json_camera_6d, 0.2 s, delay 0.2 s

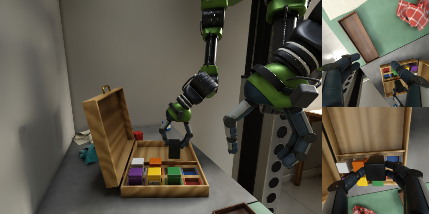R 50 133 631, -12 97 23, 99 12 3, 39, tips 0 -28 145, 12 28 146, -12 28 146. L 177 79 305, -9 97 24, -96 -14 23, 69, tips 0 43 145, 12 -42 146, -12 -43 146. Base. Camera 399, 0 -98 -22
{"right": {"position": [0.050, 0.133, 0.631], "rotation": [-0.003, -0.227, 0.974, 0.993, 0.116, 0.030], "gripper": 0.039, "thumb": [0.000, -0.028, 0.145], "index": [0.012, 0.028, 0.146], "middle": [-0.012, 0.028, 0.146]}, "left": {"position": [0.177, 0.079, 0.305], "rotation": [-0.256, 0.214, -0.943, -0.963, -0.144, 0.229], "gripper": 0.069, "thumb": [0.000, 0.043, 0.145], "index": [0.012, -0.042, 0.146], "middle": [-0.012, -0.043, 0.146]}, "base": [0.000, 0.000, 0.000]}

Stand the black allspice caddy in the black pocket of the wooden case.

{"right": {"position": [0.042, 0.182, 0.619], "rotation": [-0.009, -0.219, 0.976, 0.993, 0.116, 0.035], "gripper": 0.025, "thumb": [0.000, -0.018, 0.143], "index": [0.012, 0.019, 0.144], "middle": [-0.012, 0.019, 0.144]}, "left": {"position": [0.177, 0.079, 0.305], "rotation": [-0.257, 0.214, -0.943, -0.963, -0.143, 0.230], "gripper": 0.069, "thumb": [0.000, 0.044, 0.145], "index": [0.012, -0.042, 0.146], "middle": [-0.012, -0.043, 0.146]}, "base": [0.000, 0.000, 0.000]}
